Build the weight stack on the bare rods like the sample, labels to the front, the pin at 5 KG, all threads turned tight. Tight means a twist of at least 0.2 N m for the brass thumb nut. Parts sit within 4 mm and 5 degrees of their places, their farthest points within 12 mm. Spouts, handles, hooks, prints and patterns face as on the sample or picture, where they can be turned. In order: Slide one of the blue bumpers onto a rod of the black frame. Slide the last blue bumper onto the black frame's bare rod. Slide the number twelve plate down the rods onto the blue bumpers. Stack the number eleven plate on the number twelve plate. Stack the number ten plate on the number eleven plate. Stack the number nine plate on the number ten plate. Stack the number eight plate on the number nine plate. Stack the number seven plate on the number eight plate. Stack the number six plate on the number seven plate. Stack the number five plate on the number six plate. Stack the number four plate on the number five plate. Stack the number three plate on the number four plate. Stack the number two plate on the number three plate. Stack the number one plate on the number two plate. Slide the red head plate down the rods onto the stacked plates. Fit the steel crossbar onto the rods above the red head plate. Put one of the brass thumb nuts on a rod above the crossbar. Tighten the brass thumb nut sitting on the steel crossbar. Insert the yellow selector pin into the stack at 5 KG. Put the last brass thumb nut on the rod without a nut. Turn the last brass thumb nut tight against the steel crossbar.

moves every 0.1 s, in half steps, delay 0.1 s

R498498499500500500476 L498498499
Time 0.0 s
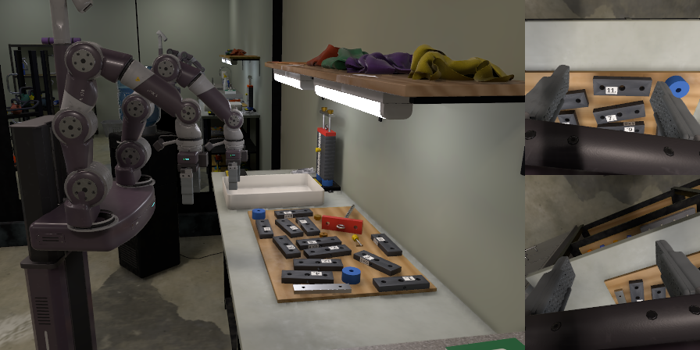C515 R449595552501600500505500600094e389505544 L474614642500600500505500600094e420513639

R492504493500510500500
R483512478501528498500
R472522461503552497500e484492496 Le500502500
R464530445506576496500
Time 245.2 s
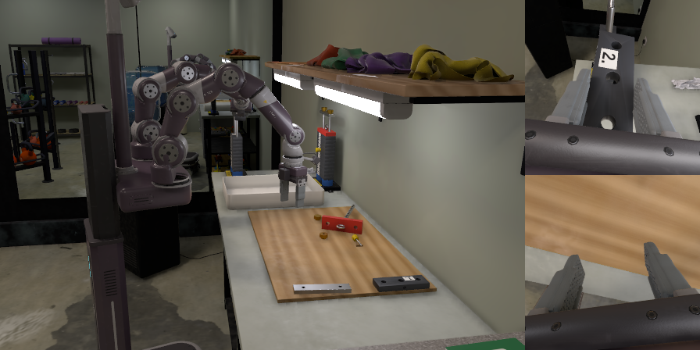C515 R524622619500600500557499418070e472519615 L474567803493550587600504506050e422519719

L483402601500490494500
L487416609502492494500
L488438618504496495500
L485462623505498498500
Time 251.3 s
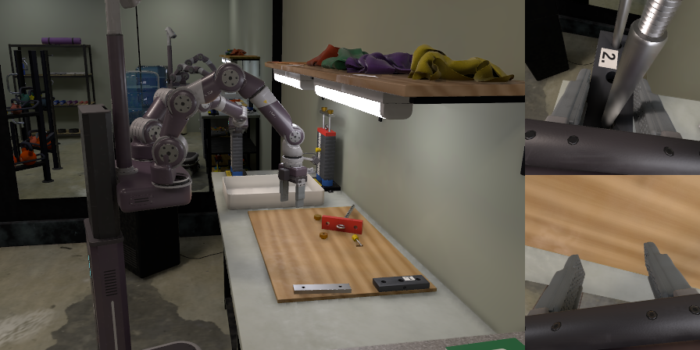C515 R524622619500600499557499418070e472519615 L469601849489550586599499513050e431552749

hold
L500492494
hold
L500494496500502500515
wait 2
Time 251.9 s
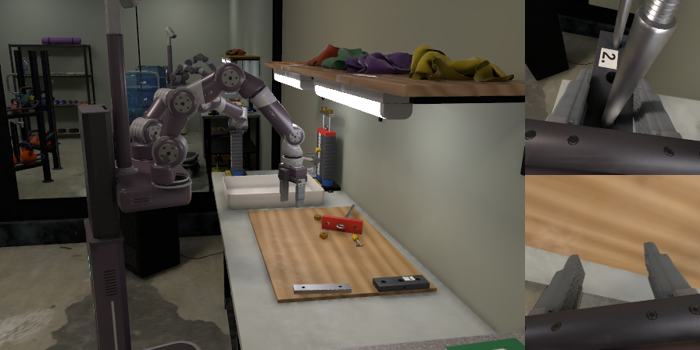C515 R524622619500600499557499418070e472519615 L469600849490550586599499512065e431552749

hold
hold
L498500499
L499494487
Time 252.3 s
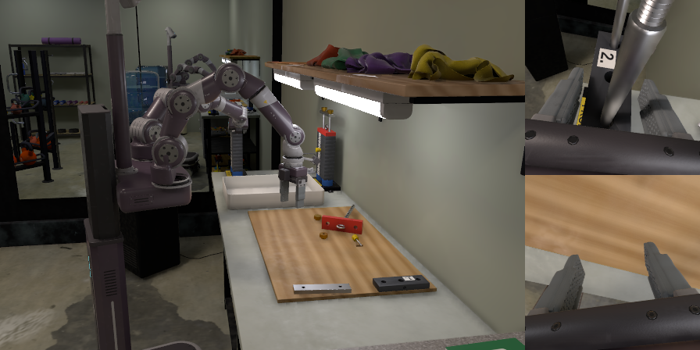C515 R524622619500600499557499418070e472519615 L469601849490550586599499512065e431552749

L501488466
L505482438
L508476410
L509480390500500500519
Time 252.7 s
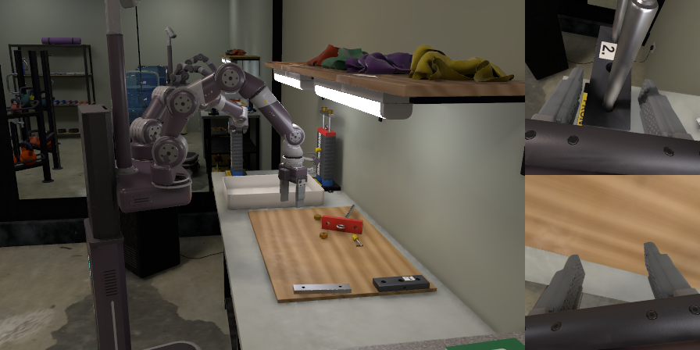C515 R524622619500600499557499418070e472519615 L471598840490550586599499512065e430545742

L510494377501504503500
L509512374500506504500
L509524374500508504500
L511530375502510505500
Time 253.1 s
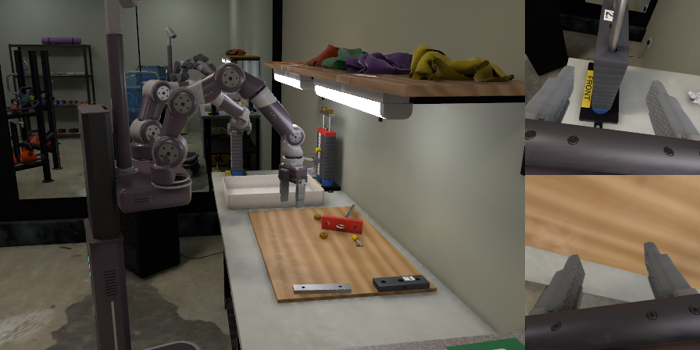C515 R524622618500600499557499418070e472519615 L473598815493549587600501508084e428538726

L513530376505512504500
L515528377507512505500
L517526376507512503500
L517524376507514503500
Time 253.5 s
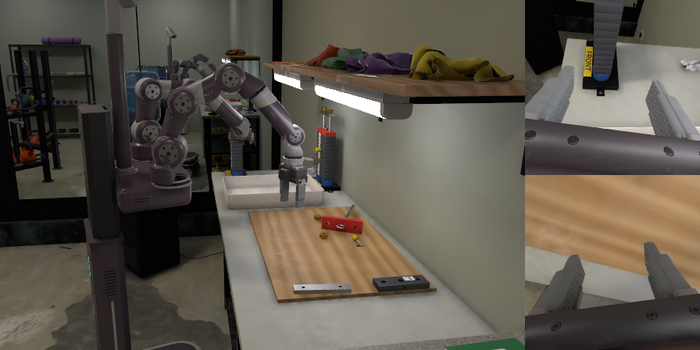C515 R524622618500600499557499418070e472519615 L477605788500545590600504499084e427537713

L520522374510514502500
Re500498500 L524518376511516500500e504520441
L527516377512516498500
L528514376513516499500
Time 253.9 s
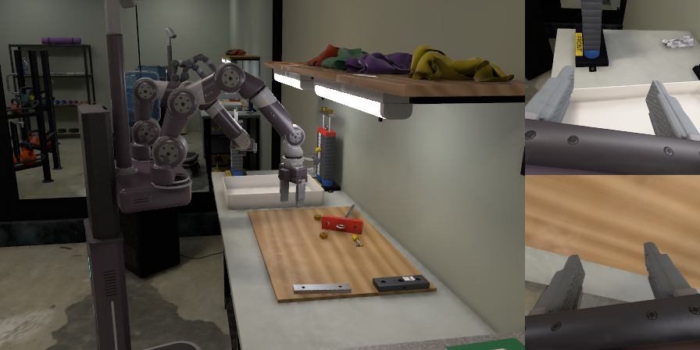C515 R524622618500600499557499418070e472519615 L483609762510538592599504488084e428541701

L531512374514518497500
L532510375513520494500
L534508376513520494500
L536508377514520493500
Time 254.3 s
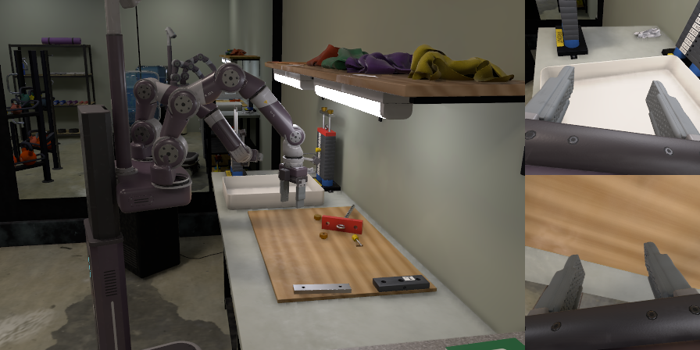C515 R524622618500600499557499418070e472519615 L489611739521529593597504477084e430545691

L537506375514520491500
L535504380513520490500
L534502387512520492500
L527502405509518493500
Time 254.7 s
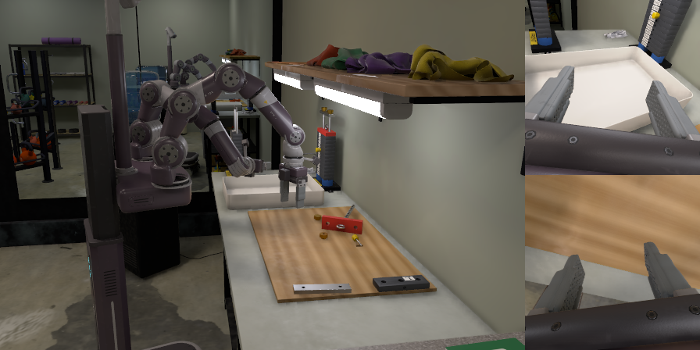C515 R524622618500600499557499418070e472519615 L499613710537517591593501462084e434555675

L518502432507512494500
L511500461504508495500
L503500486
L499498497
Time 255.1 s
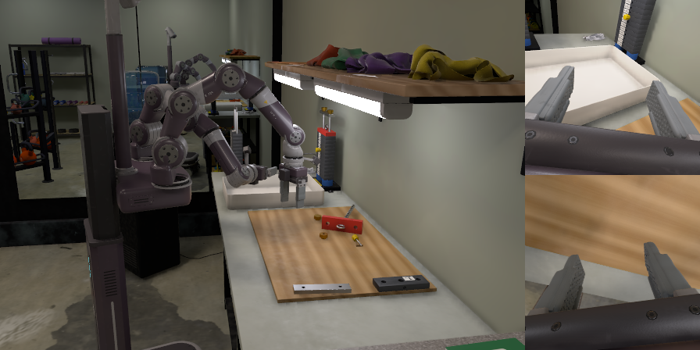C515 R524622618500600500557499418070e472519615 L503613697544511589590500455084e435559670

hold
hold
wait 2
L499500504
L498502506
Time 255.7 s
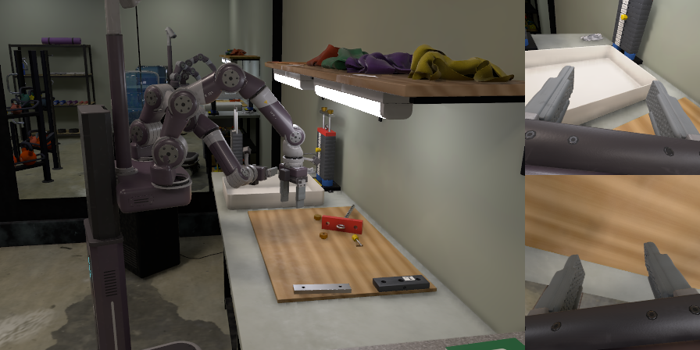C515 R524622618500600500557499418070e472519615 L503613697545511589589500455084e435559670

hold
hold
hold
B499499502
B496496509
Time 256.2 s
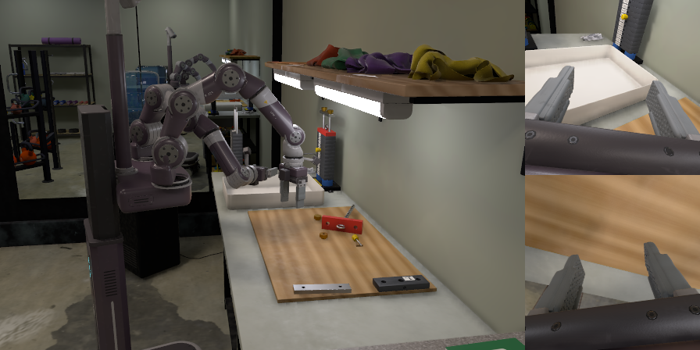C515 R524622618500600500557499418070e472519615 L503614698545511589589500455084e435559670

B492492518
B489487528
B485482537
B481478546
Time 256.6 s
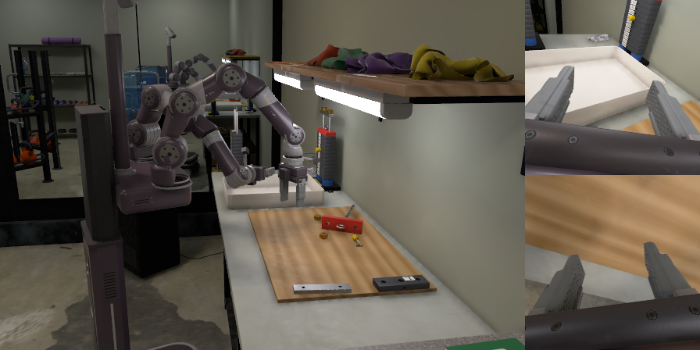C515 R524622622500600499562499422070e473519615 L498613700539511591592500461084e431559666

B478475554
B476471561
B473468567
B471465572
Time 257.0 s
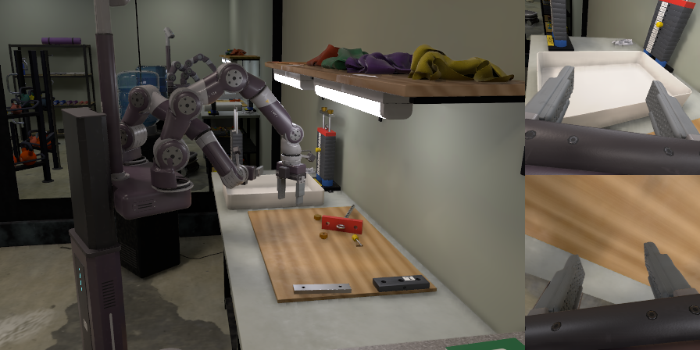C515 R523622630500600499574499433070e473519614 L484613702523511597597500477084e423559658

B470463577
B469461580
B468460582
B467460582
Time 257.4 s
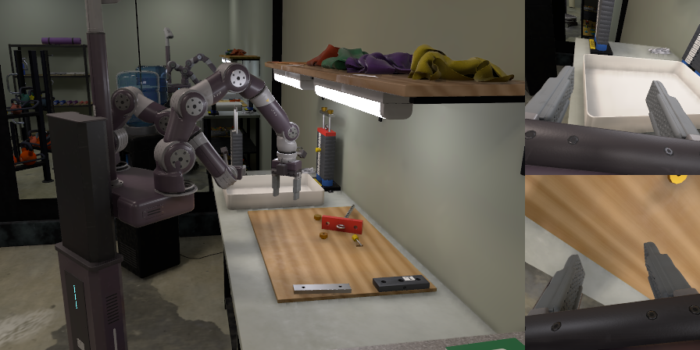C515 R520622639501600500586499449070e474519614 L467613702504511599600500496084e417559648

B467460582
B468461581
B470463578
B471465574
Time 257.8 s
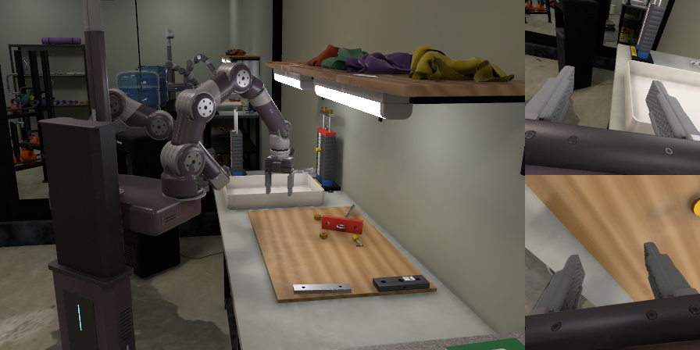C515 R513622649501600500597499474070e476519614 L445613696477511597597500523084e411559630

B473467569
B475469564
B477473557
B480477549
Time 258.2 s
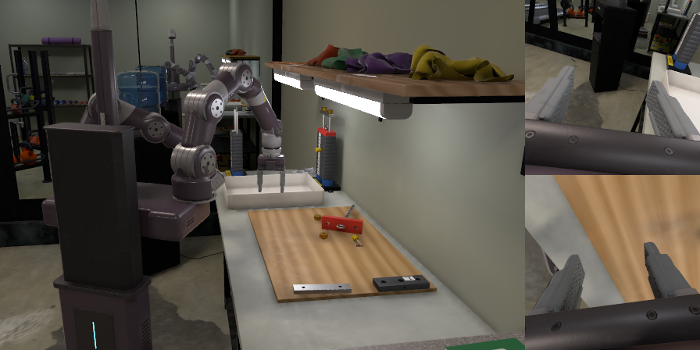C515 R507622656501600500600499492070e477519614 L432613690460511591591500540084e410559620

B483481540
B487485531
B491490522
B495495512
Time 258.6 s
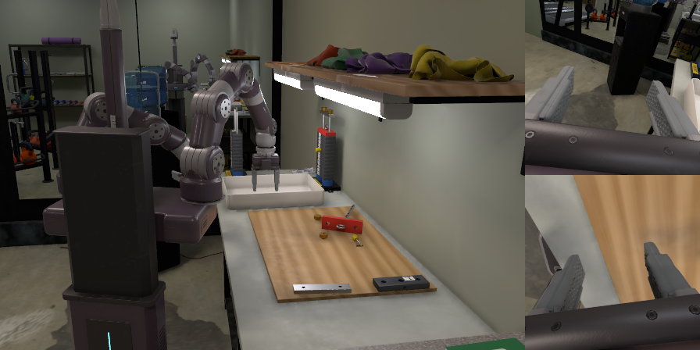C515 R502622659501600500600499505070e477519614 L423613683448511585585500552084e411559611

hold
hold
hold
hold
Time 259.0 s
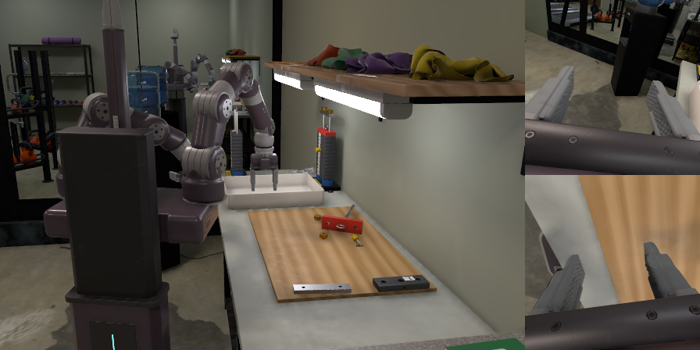C515 R501622660501600500600499507070e477519614 L422614683447511584585500553084e411559610

hold
R513500479502508501500 L478498496500496500500
R531504461503516499500 L452498496500492500500
R551506436503526497500 L422498495500488500500
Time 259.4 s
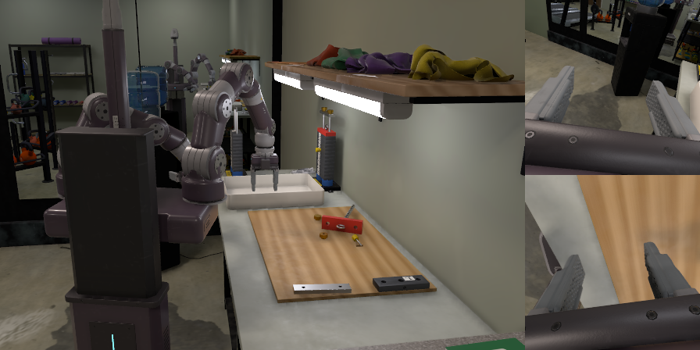C515 R503623657500600501600500503070e479518612 L419614683445511583584500555084e409558610

R569508418503534497500 L400498492500484500500
R582510403505538498500 L382496488500482500500
R586514398505540498500 L377498485500480500500
R588512397504540495500e524502473 L381498485500480500500e464474516
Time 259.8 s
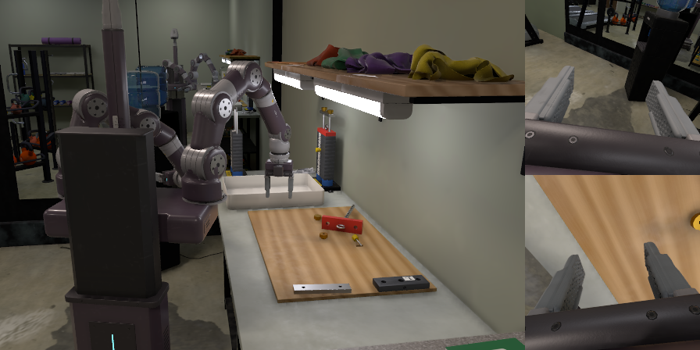C515 R519625640502600504598499478070e487517602 L398613681437511577577500564084e400552612

R588512397504540495500 L393498488500480500500e468478515
R590512398504540495500e524504471 L418498489500484500500e476486512
R591514396504540495500e548518450 L444500490500490500500e485490511
R591512396504540495500e550520451 L471500493500494500500e494494509
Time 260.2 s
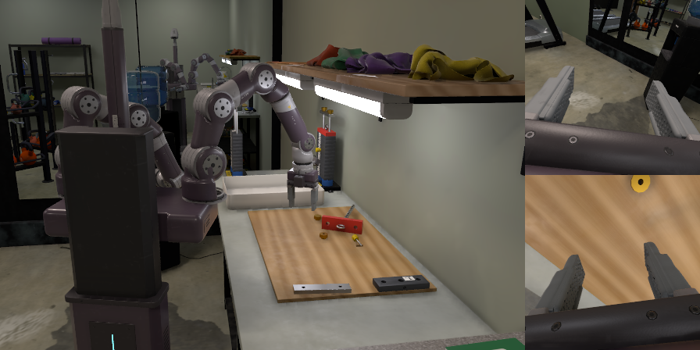C515 R539628619505600507587499451070e497520592 L378614678428511569569500572084e394548614

R591512396504540495500e550522449 L491498496e499498504
R591512396502540494500e548528450 Le499500502
R592512394502538494500e549532448
R589510395502538494500e549534448
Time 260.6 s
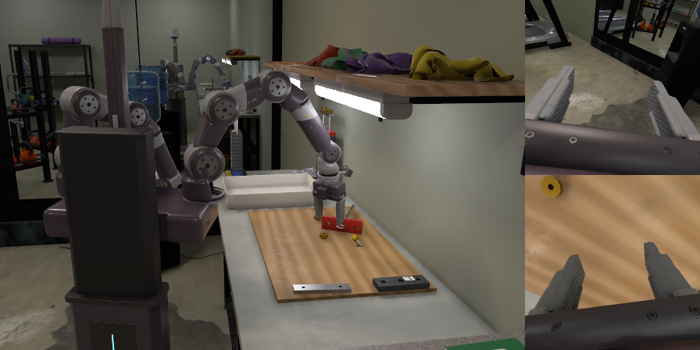C515 R559631598509599508569500428070e508525581 L376614678427511568568500573084e394548614

R589510395502538494500e548540450
R590510394500538494500e548546450
R590512394500538494500e545550447
R590510394500538494500e546556449
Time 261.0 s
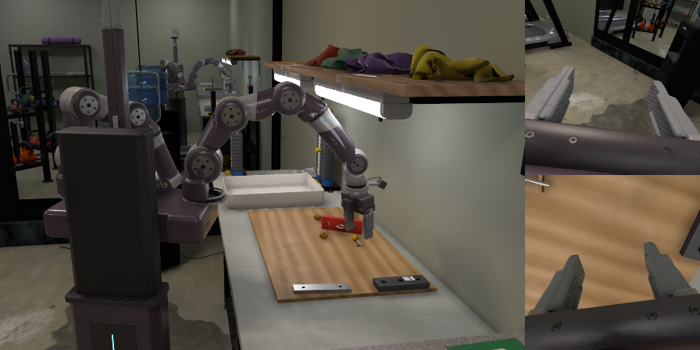C515 R578634576514599507547500412070e518534570 L376613678427511567568500573084e394548614

R590510394500538494500
R588512393501536492500
R581518399501534492500
R558536424500524494500
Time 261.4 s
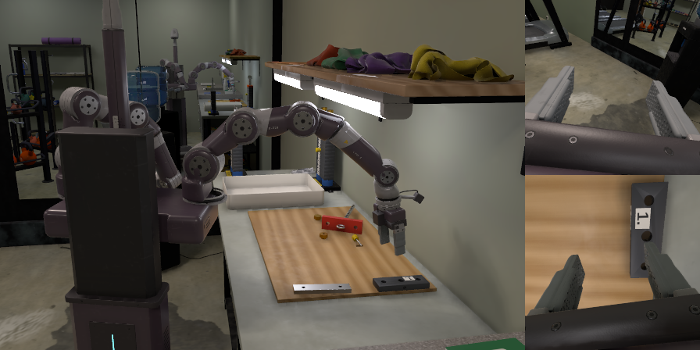C515 R597637554519598505522501402070e527550559 L376613678427511567568500573084e394548614

R535556456500514496500
R514560482499508497500
R504550495
R500526500
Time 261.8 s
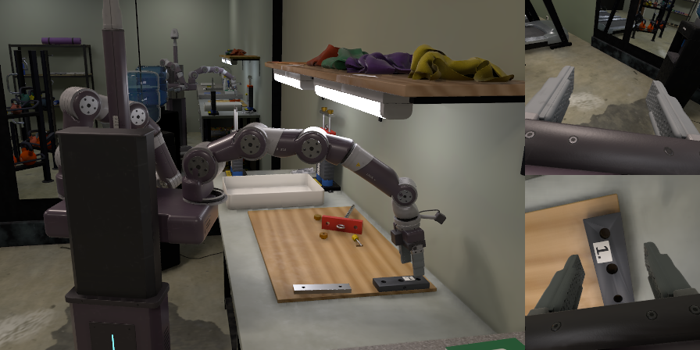C515 R604648545520598503512501401070e531563556 L376613678427511567568500573084e394548614

R499508502
hold
hold
hold
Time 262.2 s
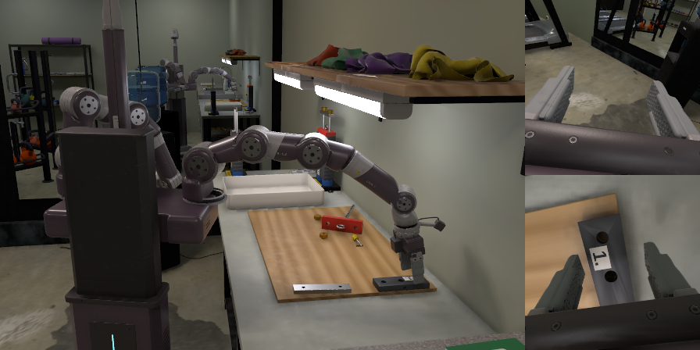C515 R604651545521598503512500401070e531564556 L376613678427511567568500573084e394548614

hold
R495496502 L497500501
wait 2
L497500501
R497498501
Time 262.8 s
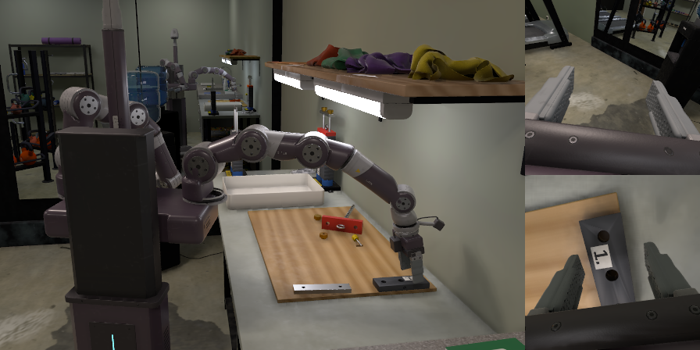C515 R604650545521598503512500401070e531563556 L376614678427511567568500573084e394548614

hold
R497502503
R495510507500498500500
R494520509
R494524509500498500500
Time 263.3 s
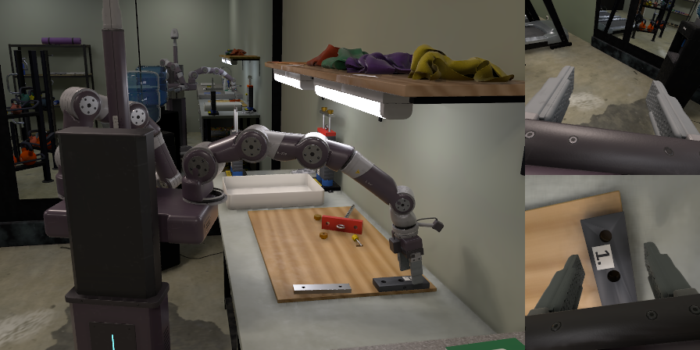C515 R603653547521598503513500401070e531565556 L376614678427511567568500573084e394548615

R496522505
R497518501
R498514499
R498506499
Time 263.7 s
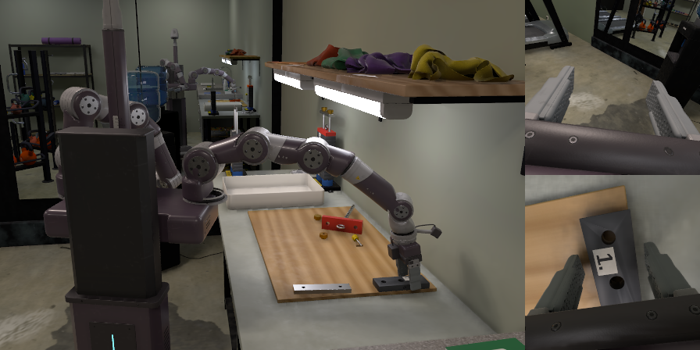C515 R603657547521598503513500401070e532568557 L376614678427511567568500573084e394548615

R498500499498500499500
hold
R497498501500500500500
R497498501500500500460
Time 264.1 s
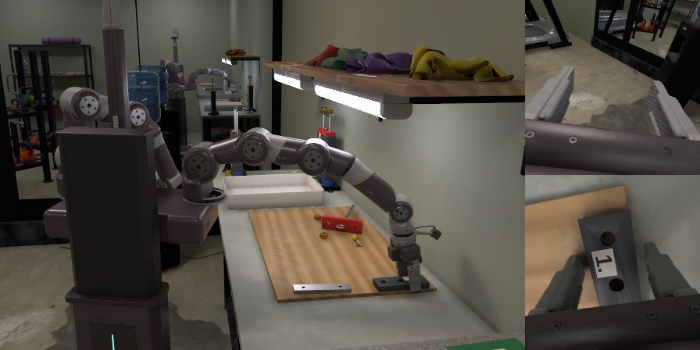C515 R603658547521598502513500401070e532568557 L376614678427511567568500573084e394548615

R498498499500500500460
R498498499500500500460
R497496501500500500490
R497488501500500500490
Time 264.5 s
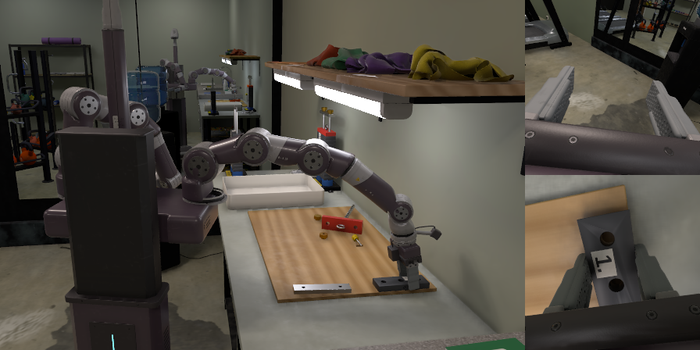C515 R603658547521598502513500401050e532568557 L376614678427511567568500573084e394548615

R498466499500500500490
R498444499
R498430499
R494436500
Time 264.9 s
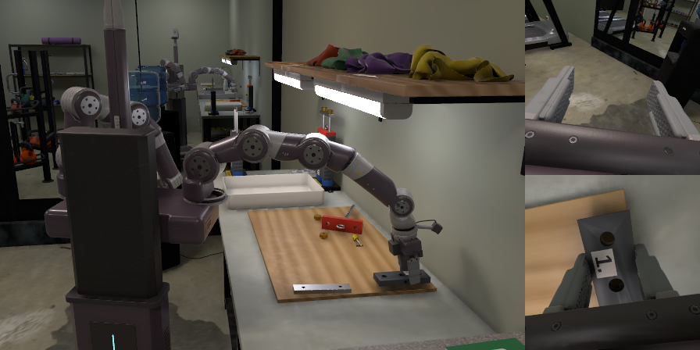C515 R603650547521598502513500401050e531562557 L376614678427511567568500573084e394548615

R496460499
hold
hold
hold
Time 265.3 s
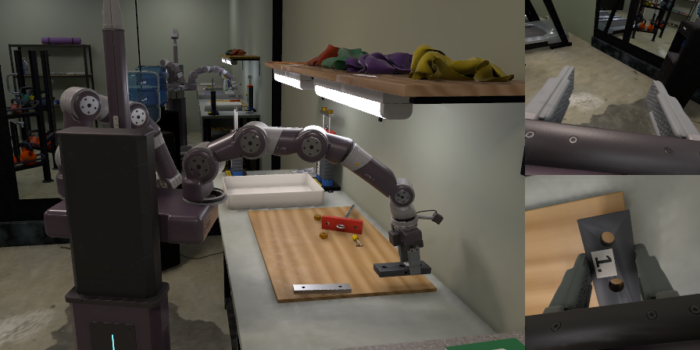C515 R603647547521598502513500401050e530559557 L376613678427511567568500573084e394548615

R481488516502496501500
R464484535502492501500
R445478558502486501500
R427478574501480503500
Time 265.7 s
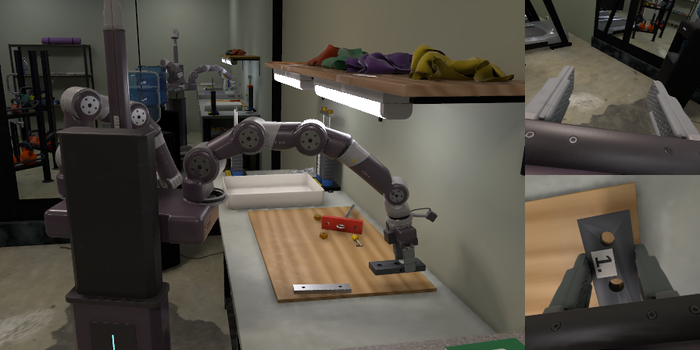C515 R598645554522598505519501402050e527551560 L376613678427511567568500573084e394548615

R414478586501478503500
R410476591503476503500
R407476592503476503500
R406478590501476503500
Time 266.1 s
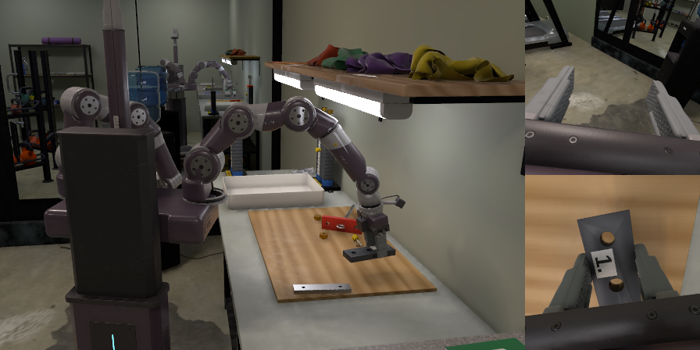C515 R579642573520597509535502406050e518537569 L376614678427511567568500573084e394548615

R404478589501476503500
R403478588501476503500
R403478586499478502500
R404478585499478504500
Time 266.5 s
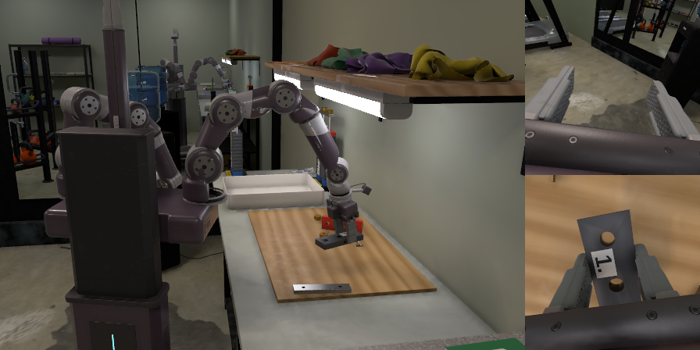C515 R560639591519597512550501414050e508527578 L376614678427511567568500573084e394548615

R408480580497478503500
R416482570497480503500
R434484551497484501500
R457486532499488502500
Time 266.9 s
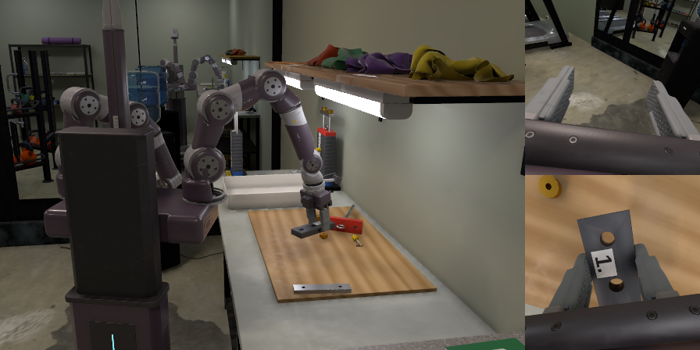C515 R543637606517598513562499421050e499521586 L376614678427511567568500573084e394548615

R477490515
hold
R496494499
hold
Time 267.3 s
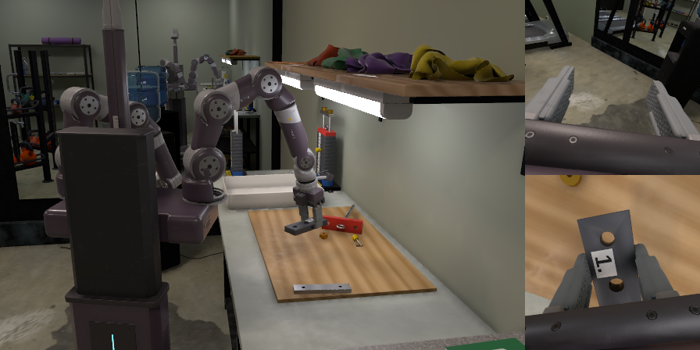C515 R540636608516598513564500423050e497521587 L376614678427511567568500573084e394548614

hold
hold
hold
R495492496
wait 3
B501501498
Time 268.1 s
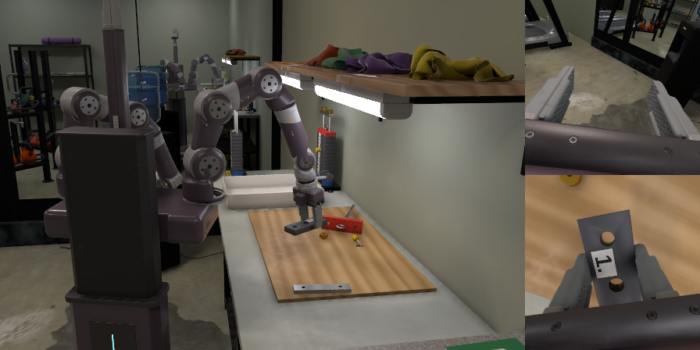C515 R540636608516598513564500423050e497521587 L376614678427511567568500573084e394548615

B504505492
B510510482
R494492500498500499500 B515516472
B520521463
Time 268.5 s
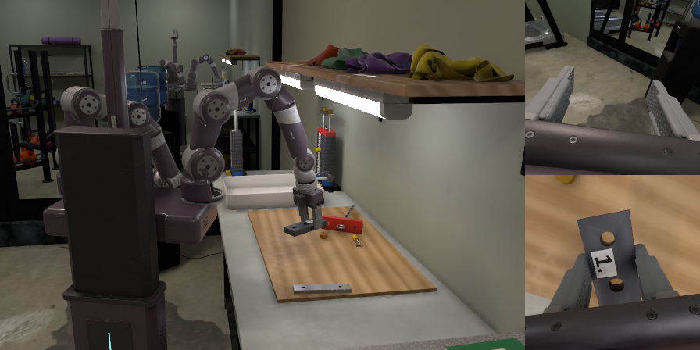C515 R539636605517598513560500420050e495520587 L379613683430511571571500570084e393548619

B525526454
B530530446
B534533439
B537536433
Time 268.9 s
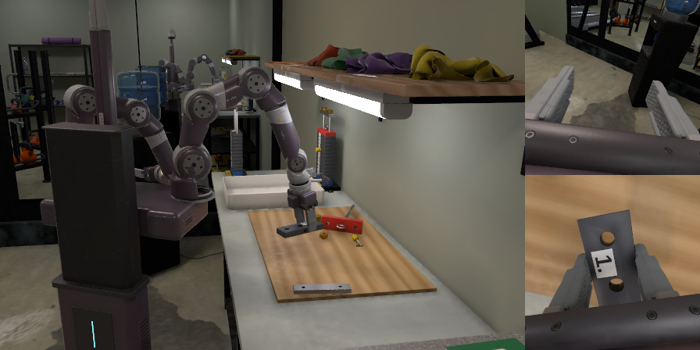C515 R533636599519598509547500412050e488521587 L387614700442511581581500558084e392548635

B540539428
B543542423
B545543420
B546544418
